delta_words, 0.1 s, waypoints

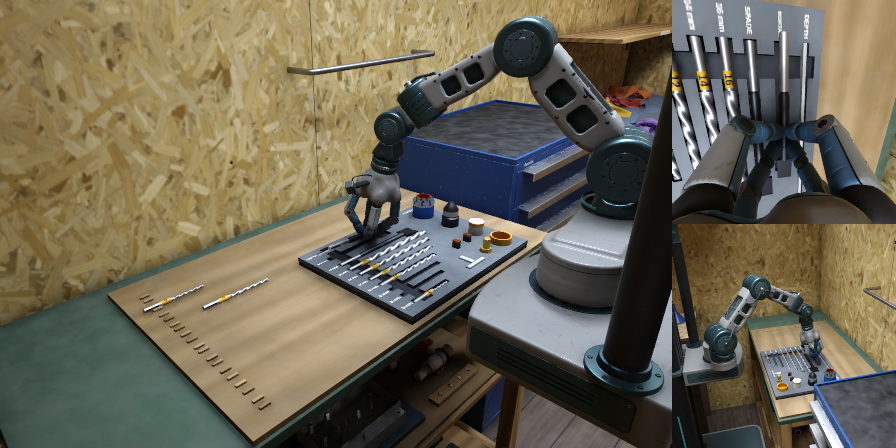R 59 500 1055, -21 97 12, 4 -11 99, 11, tips 0 -15 155, 15 0 155, 0 15 155, -15 0 155. Base. Camera 567, -1 42 91, 100 3 0

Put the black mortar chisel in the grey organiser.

R left 1 down 5 tipaway 0 close 11t500516491i475500483m500474482r524500484 B500500500
